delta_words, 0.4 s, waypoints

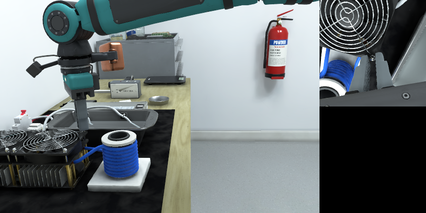R -187 223 611, 0 100 -1, -43 0 90, 11. Camera 328, -1 29 96, 100 4 0

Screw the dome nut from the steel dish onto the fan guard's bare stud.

R right 0 ccw 57
